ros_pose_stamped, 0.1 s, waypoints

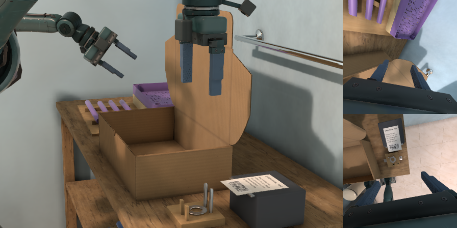R 436 -377 297, 0 0 -100, 0 -100 0, 110. L 514 305 214, 75 -31 -59, 65 13 75, 60. Base. Camera 18 -1251 493, 37 89 -26, 92 -38 0
right_pose: {position: {x: 0.4360, y: -0.3769, z: 0.2974}, orientation: {x: -1.000, y: 0.000, z: 0.000, w: 0.000}}
right_gripper: {position: 0.1100}
left_pose: {position: {x: 0.5140, y: 0.3052, z: 0.2145}, orientation: {x: 0.635, y: 0.625, z: 0.176, w: 0.418}}
left_gripper: {position: 0.0598}
base: {forward: 0.0000, left: 0.0000, turn_left: 0.000}

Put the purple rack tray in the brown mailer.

left_pose: {position: {x: 0.5175, y: 0.3500, z: 0.2006}, orientation: {x: 0.671, y: 0.672, z: 0.119, w: 0.291}}
left_gripper: {position: 0.0318}
